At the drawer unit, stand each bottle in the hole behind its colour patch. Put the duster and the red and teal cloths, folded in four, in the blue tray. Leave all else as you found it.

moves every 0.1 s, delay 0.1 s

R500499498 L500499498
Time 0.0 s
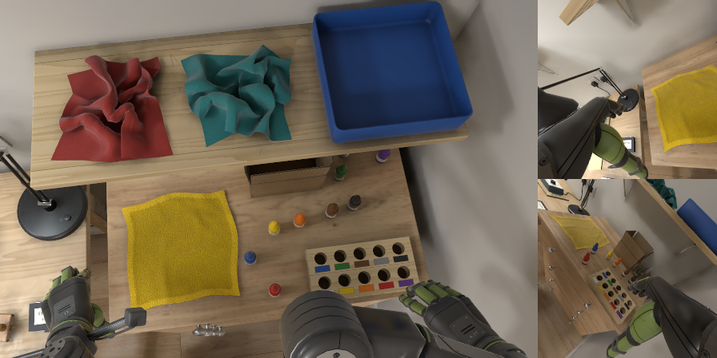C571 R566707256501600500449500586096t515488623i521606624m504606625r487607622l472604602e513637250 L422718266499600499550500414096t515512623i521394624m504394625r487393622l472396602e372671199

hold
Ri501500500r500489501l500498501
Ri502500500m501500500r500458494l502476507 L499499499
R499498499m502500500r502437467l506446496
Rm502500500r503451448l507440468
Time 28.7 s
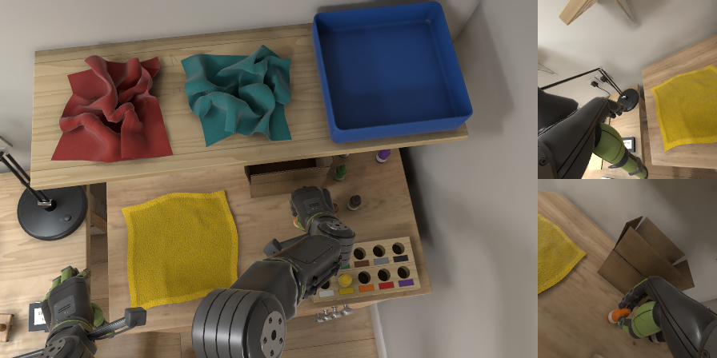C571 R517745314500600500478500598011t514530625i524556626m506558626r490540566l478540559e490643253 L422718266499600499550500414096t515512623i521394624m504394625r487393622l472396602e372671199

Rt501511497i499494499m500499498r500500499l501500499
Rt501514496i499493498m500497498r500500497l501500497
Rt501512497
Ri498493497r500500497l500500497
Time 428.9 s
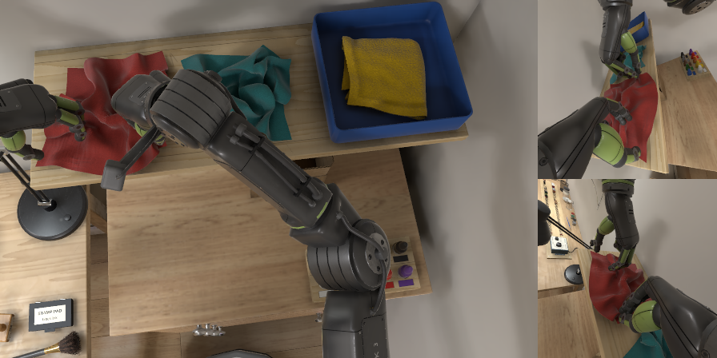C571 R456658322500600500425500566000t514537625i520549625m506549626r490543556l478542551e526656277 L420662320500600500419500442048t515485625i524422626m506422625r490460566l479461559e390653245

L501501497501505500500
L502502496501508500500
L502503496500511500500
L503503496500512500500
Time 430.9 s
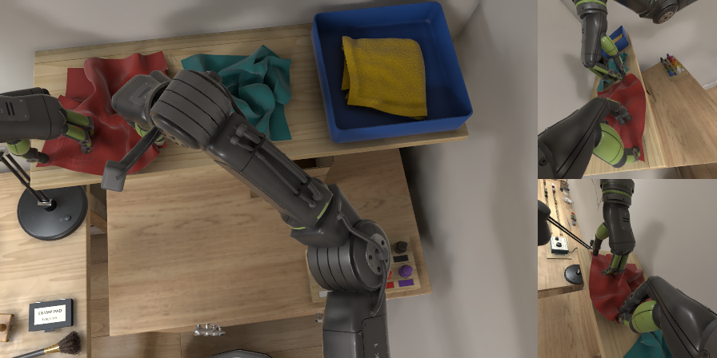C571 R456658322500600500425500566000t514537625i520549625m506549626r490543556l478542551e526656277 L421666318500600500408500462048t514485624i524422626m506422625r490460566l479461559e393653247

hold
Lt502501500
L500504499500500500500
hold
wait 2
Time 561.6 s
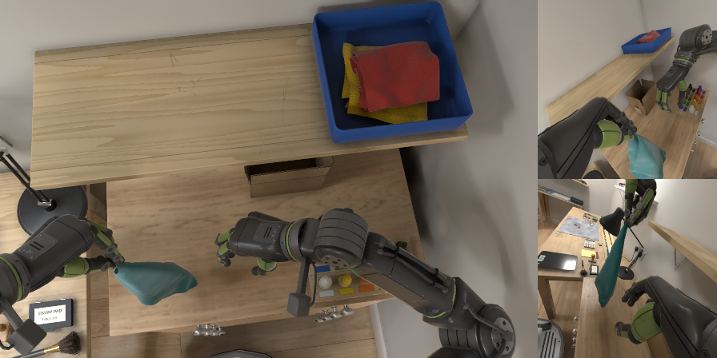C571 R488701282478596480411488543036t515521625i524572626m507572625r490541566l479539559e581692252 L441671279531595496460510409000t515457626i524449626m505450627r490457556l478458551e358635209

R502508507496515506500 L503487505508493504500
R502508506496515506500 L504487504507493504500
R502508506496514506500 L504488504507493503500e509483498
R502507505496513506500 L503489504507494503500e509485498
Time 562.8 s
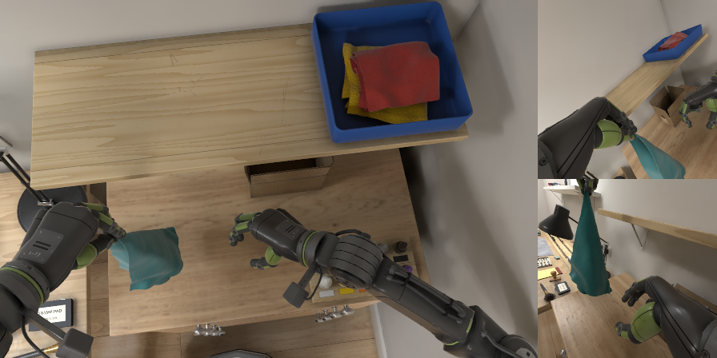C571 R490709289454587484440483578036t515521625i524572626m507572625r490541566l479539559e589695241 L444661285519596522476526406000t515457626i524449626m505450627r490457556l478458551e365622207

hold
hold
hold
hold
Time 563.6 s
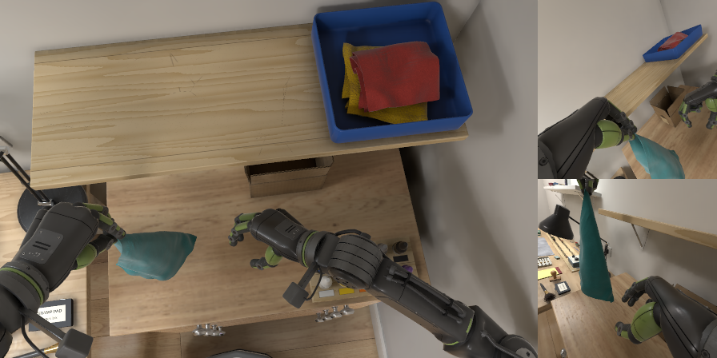C571 R490709289454587484440483578036t515521625i524572626m507572625r490541566l479539559e589695241 L444661285520596522476526406000t515457626i524449626m505450627r490457556l478458551e365622207

hold
hold
L499499498
hold
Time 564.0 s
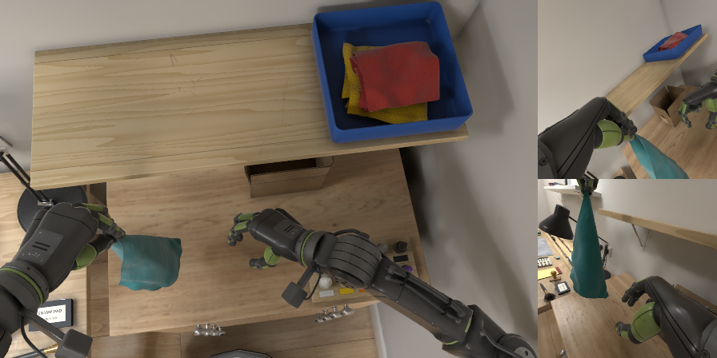C571 R489709289454587484440483578036t515521625i524572626m507572625r490541566l479539559e589695241 L443661285520596522476526406000t515457626i524449626m505450627r490457556l478458551e365622207

hold
hold
hold
hold
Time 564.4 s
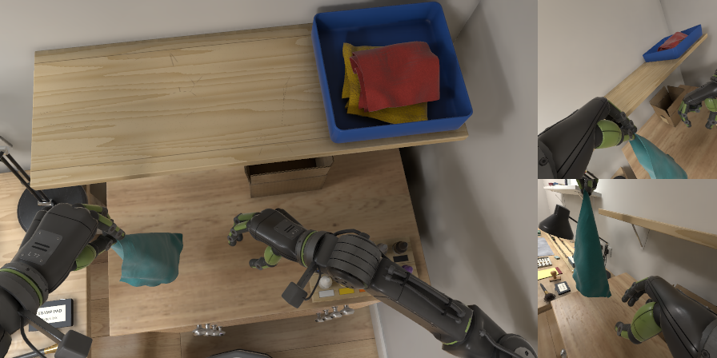C571 R489709289454587484440483578036t515521625i524572626m507572625r490541566l479539559e589695241 L443661285520596522476526406000t515457626i524449626m505450627r490457556l478458551e365622207

hold
hold
hold
hold
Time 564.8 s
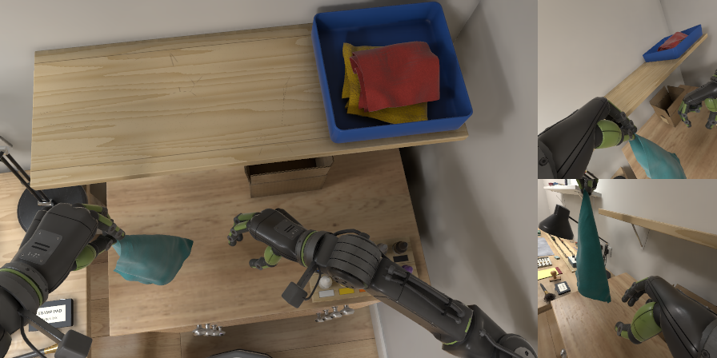C571 R489709289454587484440483578036t515521625i524572626m507572625r490541566l479539559e589695241 L443661285520596522476526406000t515457626i524449626m505450627r490457556l478458551e365622207

hold
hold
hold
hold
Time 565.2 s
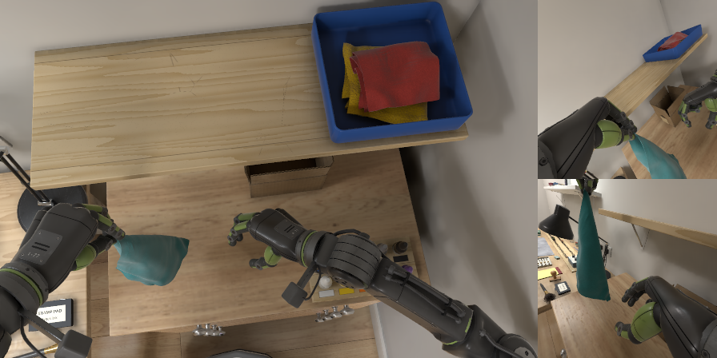C571 R489709289454587484440483578036t515521625i524572626m507572625r490541566l479539559e589695241 L443661285520596522476526406000t515457626i524449626m505450627r490457556l478458551e365622207

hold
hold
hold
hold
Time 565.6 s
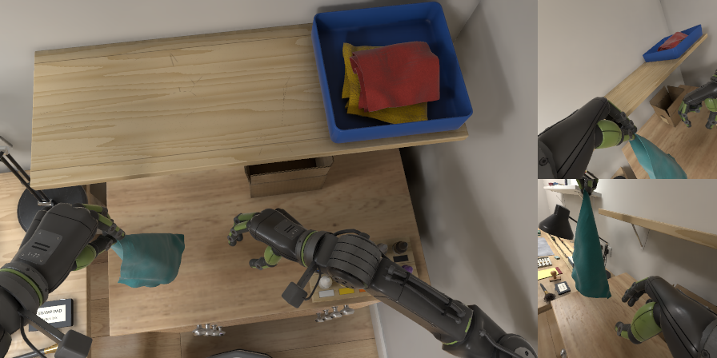C571 R489709289454587484440483578036t515521625i524572626m507572625r490541566l479539559e589695241 L443661285520596522476526406000t515457626i524449626m505450627r490457556l478458551e365622207

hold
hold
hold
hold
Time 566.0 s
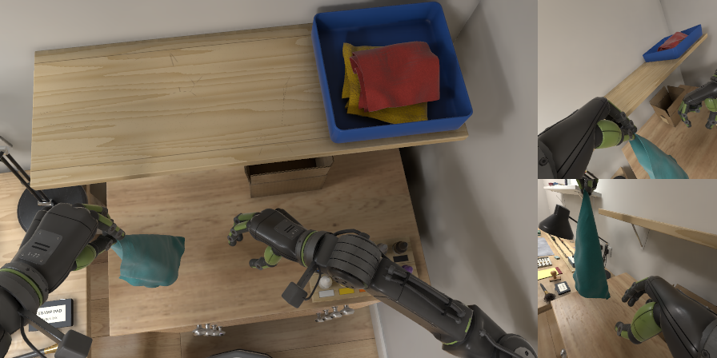C571 R489709289454587484440483578036t515521625i524572626m507572625r490541566l479539559e589695241 L443661285520596522476526406000t515457626i524449626m505450627r490457556l478458551e365622207

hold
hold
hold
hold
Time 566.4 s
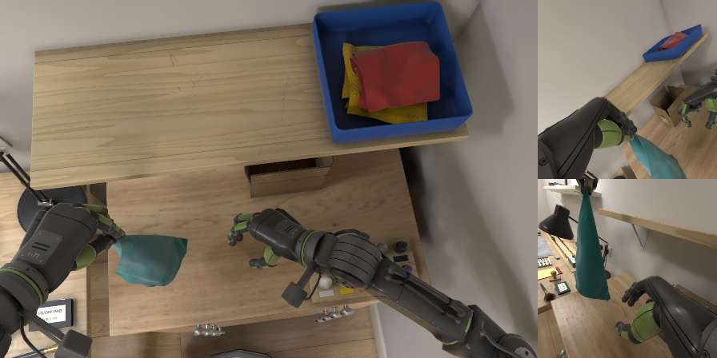C571 R489709289454587484440483578036t515521625i524572626m507572625r490541566l479539559e589695241 L443661285520596522476526406000t515457626i524449626m505450627r490457556l478458551e365622207

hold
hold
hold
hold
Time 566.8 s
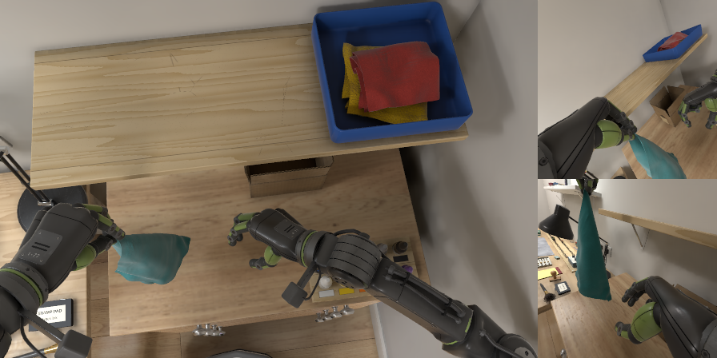C571 R489709289454587484440483578036t515521625i524572626m507572625r490541566l479539559e589695241 L443661285520596522476526406000t515457626i524449626m505450627r490457556l478458551e365622207

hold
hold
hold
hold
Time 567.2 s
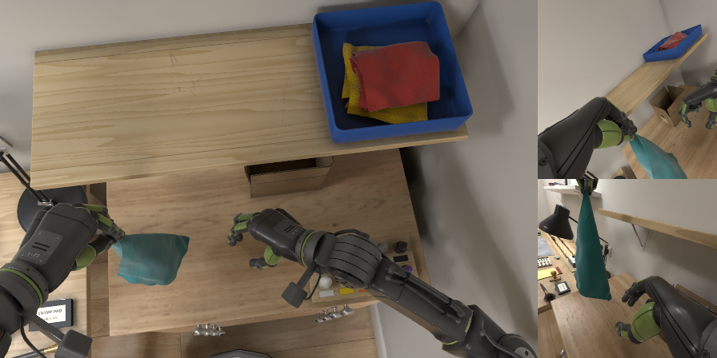C571 R489709289454587484440483578036t515521625i524572626m507572625r490541566l479539559e589695241 L443661285520596522476526406000t515457626i524449626m505450627r490457556l478458551e365622207

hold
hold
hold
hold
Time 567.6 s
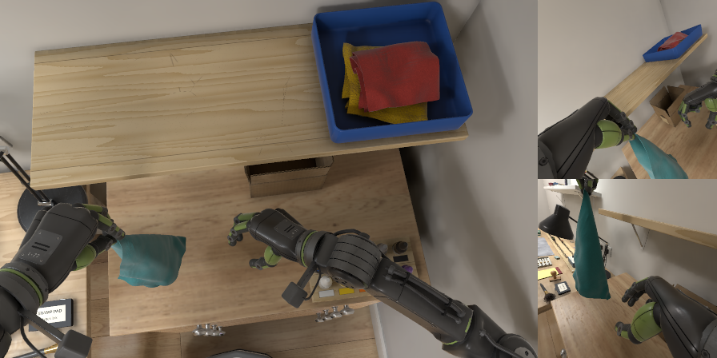C571 R489709289454587484440483578036t515521625i524572626m507572625r490541566l479539559e589695241 L443661285520596522476526406000t515457626i524449626m505450627r490457556l478458551e365622207

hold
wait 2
L499499499500499500500
L500499500500497499500
L500499500500494499500
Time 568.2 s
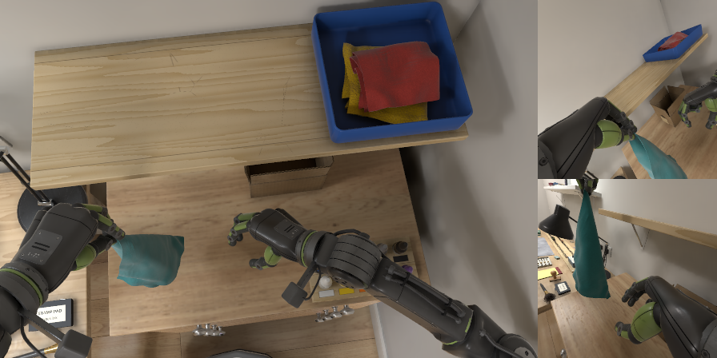C571 R489709289454587484440483578036t515521625i524572626m507572625r490541566l479539559e589695241 L443661285519596522477526406000t515457626i524449626m505450627r490457556l478458551e365622207

L500499500500492499500
L501500501500489498500
L501500502500487497500
L502500502500486497500
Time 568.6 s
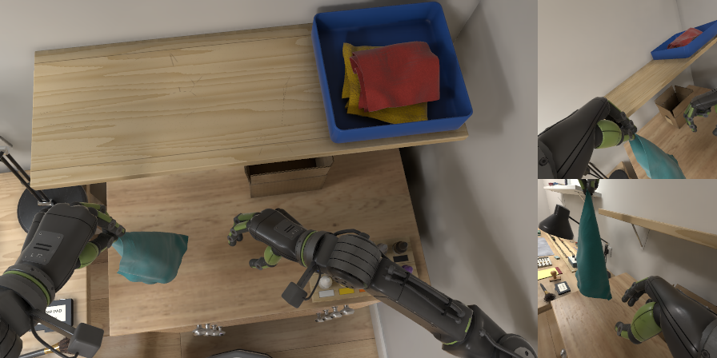C571 R489709289454587484440483578036t515521625i524572626m507572625r490541566l479539559e589695241 L444661286519595524489526404000t515457626i524449626m505451627r490457556l478458551e367620208

L502500502500486498500
L501500503500486498500e516488504
L501499503500486497500
L501499502500486497500
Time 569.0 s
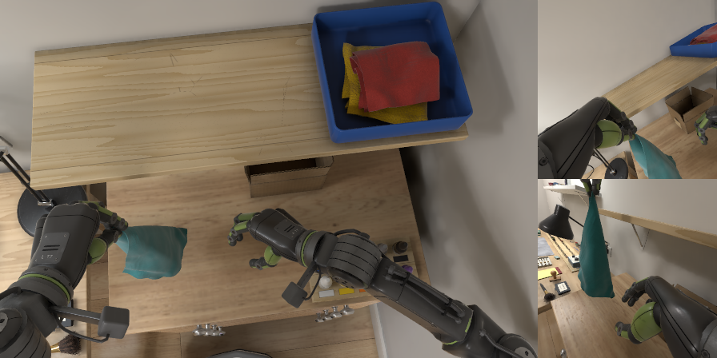C571 R489709289454587484440483578036t515521625i524572626m507572625r490541566l479539559e589695241 L444662288517595528510526404000t515457626i524449626m505451627r490457556l478458551e373615210

L501499502500485498500
L501500502500485498500
L501500502500486497500
L501500503500486497500
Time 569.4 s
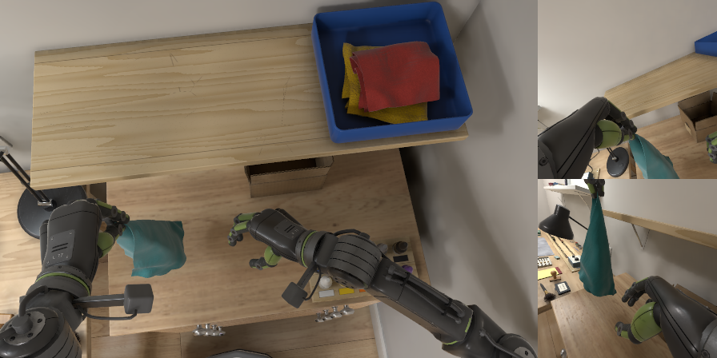C571 R489709289454587484440483578036t515521625i524572626m507572625r490541566l479539559e589695241 L445662289514594531532526409000t515457626i524449626m505451627r490457556l478458551e380611212

L501499503500486497500e520491506
L501499502500485497500
L501499502499485498500
L501500502499486498500
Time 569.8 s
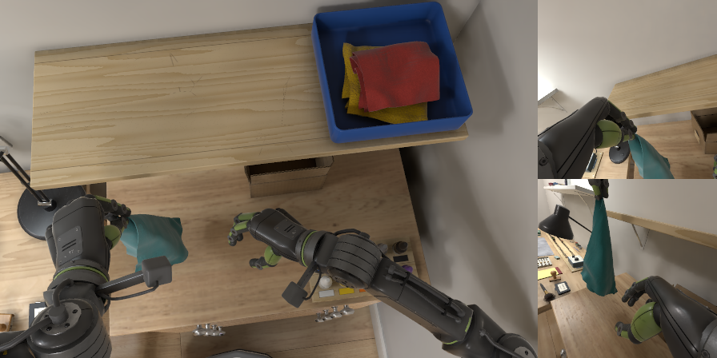C571 R489709289454587484440483578036t515521625i524572626m507572625r490541566l479539559e589695241 L445662291511593534552524418000t515457625i524449626m505451626r490457556l478458551e388608215

L501500503500486497500
L500500503500486497500
L500500502500486497500
L501500502500486497500
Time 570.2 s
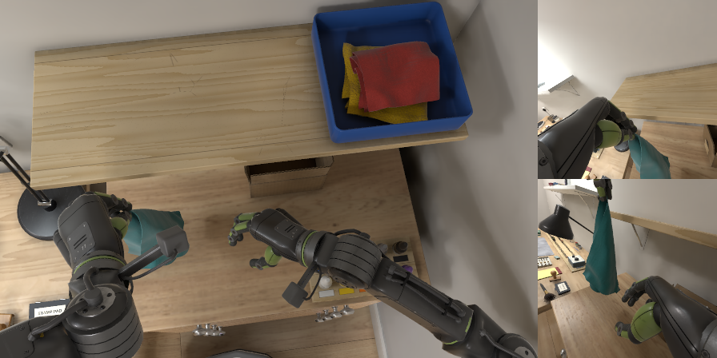C571 R489709289454587484440483578036t515521625i524572626m507572625r490541566l479539559e589695241 L446662293507593536569521431000t515457625i524449626m505451626r490457556l478458551e396607219

L501500503500485498500
L501499503500485498500e521498507
L501499502500486497500
L501499502500487497500
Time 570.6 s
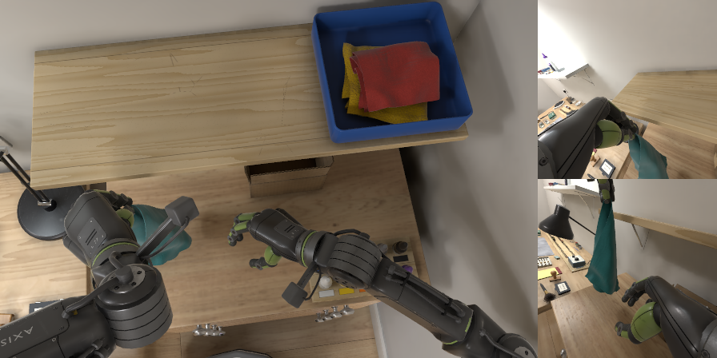C571 R489709289454587484440483578036t515521625i524572626m507572625r490541566l479539559e589695241 L446662295502593537583518448000t515457625i524449626m505451626r490457556l478458551e404606222

L500500502499487498500
L500500502500489498500
L500500501500492498500
L499499500500495499500
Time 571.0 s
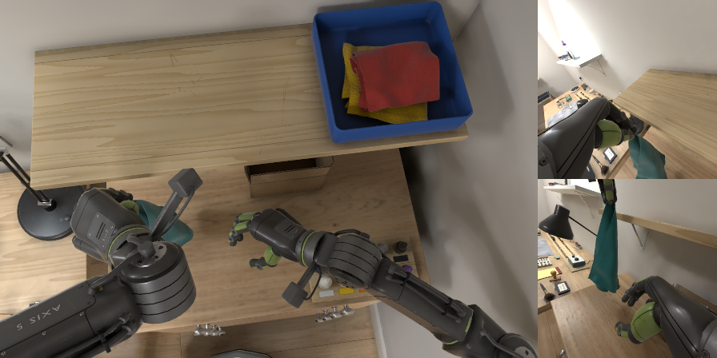C571 R489709289454587484440483578036t515521625i524572626m507572625r490541566l479539559e589695241 L447662296499593537592515465000t515457625i524449626m505452626r490457556l478458551e410607225

L499498499500496499500
hold
hold
L499499499
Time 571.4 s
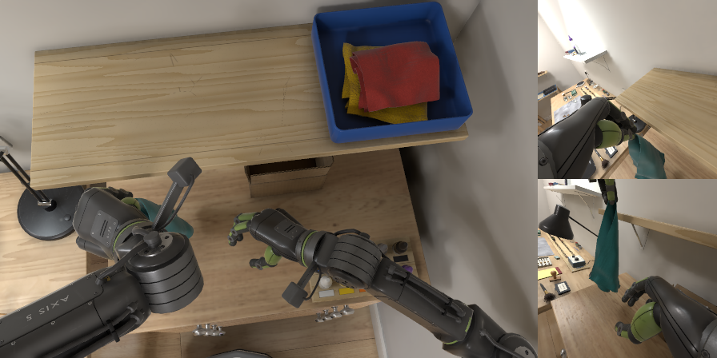C571 R489709289454587484440483578036t515521625i524572626m507572625r490541566l479539559e589695241 L447662297498593536594514470000t515457625i524449626m505452626r490457556l478458551e412607226

hold
hold
hold
hold
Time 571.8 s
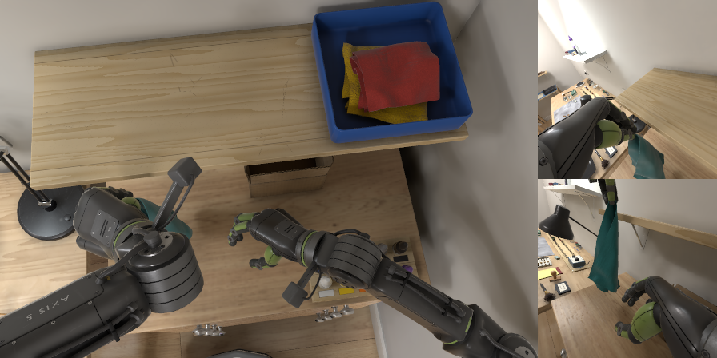C571 R489709289454587484440483578036t515521625i524572626m507572625r490541566l479539559e589695241 L447662297498593536594514470000t515457625i524449626m505452626r490457556l478458551e412608226

hold
hold
hold
hold
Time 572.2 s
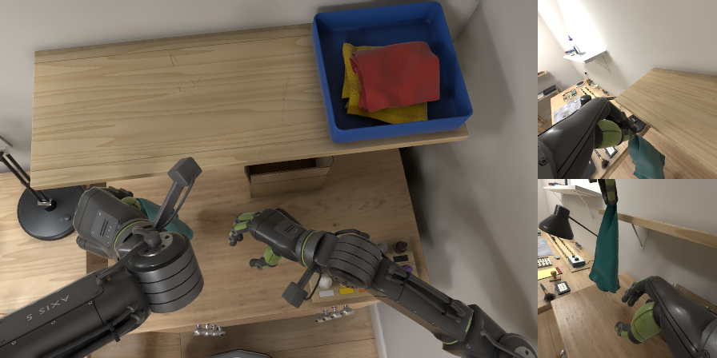C571 R489709289454587484440483578036t515521625i524572626m507572625r490541566l479539559e589695241 L447662297498593536594514470000t515457625i524449626m505452626r490457556l478458551e412608226

hold
hold
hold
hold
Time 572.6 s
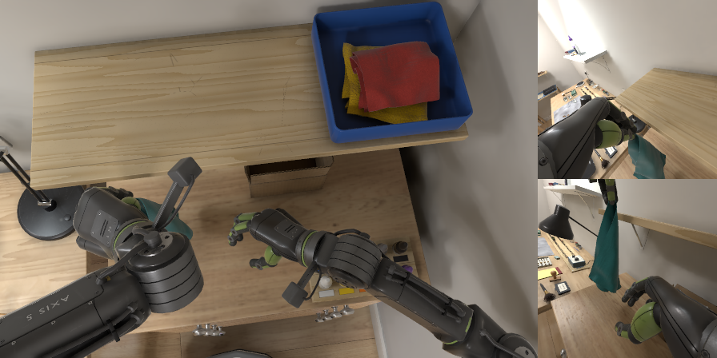C571 R489709289454587484440483578036t515521625i524572626m507572625r490541566l479539559e589695241 L447662297498593536594514470000t515457625i524449626m505452626r490457556l478458551e412608226

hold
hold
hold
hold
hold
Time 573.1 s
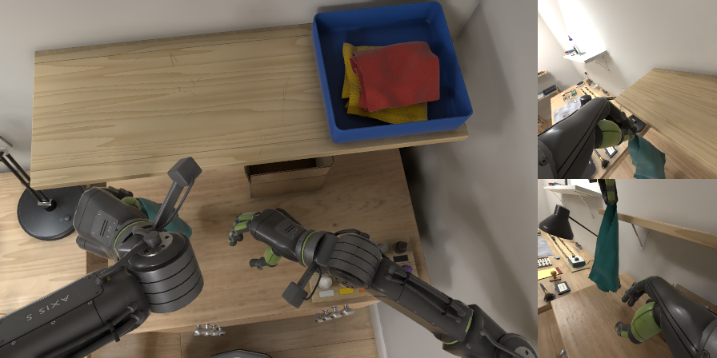C571 R489709289454587484440483578036t515521625i524572626m507572625r490541566l479539559e589695241 L447662297498593536594514470000t515457625i524449626m505452626r490457556l478458551e412608226

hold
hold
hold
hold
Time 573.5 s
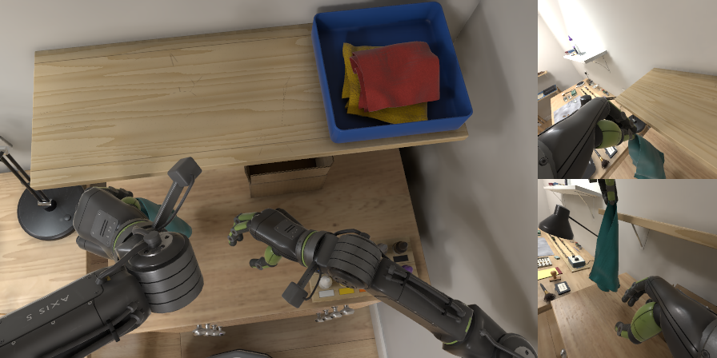C571 R489709289454587484440483578036t515521625i524572626m507572625r490541566l479539559e589695241 L447662297498593536594514470000t515457625i524449626m505452626r490457556l478458551e412608226

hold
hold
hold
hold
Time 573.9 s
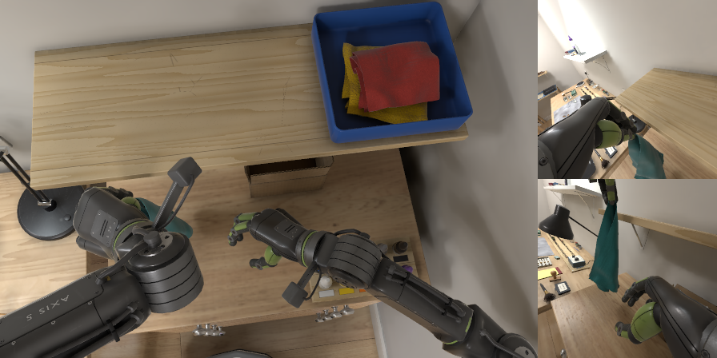C571 R489709289454587484440483578036t515521625i524572626m507572625r490541566l479539559e589695241 L447662297498593536594514470000t515457625i524449626m505452626r490457556l478458551e412608226

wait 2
L499499498500502500500
L499499497500505501500
L499499496500508501500
L499500495500510501500e491497494
L499500495500513502500
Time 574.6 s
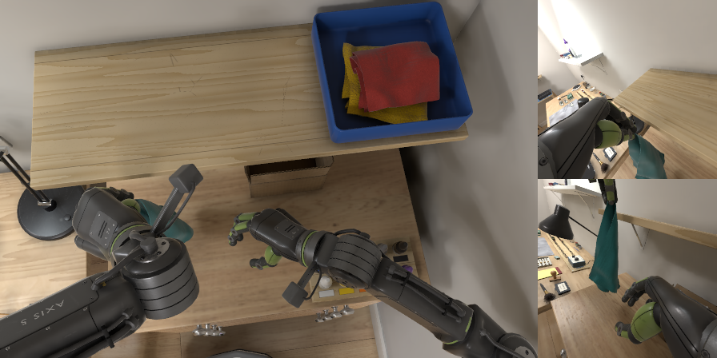C571 R489709289454587484440483578036t515521625i524572626m507572625r490541566l479539559e589695241 L447662296500593536592515464000t515457625i524449626m505452626r490457556l478458551e410607225

L499500494500516502500
L498499494500518502500
L498500493500519502500
L499500493500519502500
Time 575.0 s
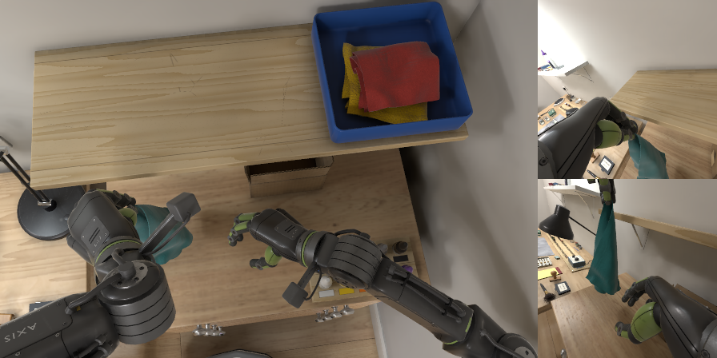C571 R489709289454587484440483578036t515521625i524572626m507572625r490541566l479539559e589695241 L447663295505593535581517444000t515457625i524449626m505451626r490457556l478458551e402606222

L499500494499518502500
L499500494499518502500e479504493
L499500494500519502500e478505492
L499500494500519502500e477507493
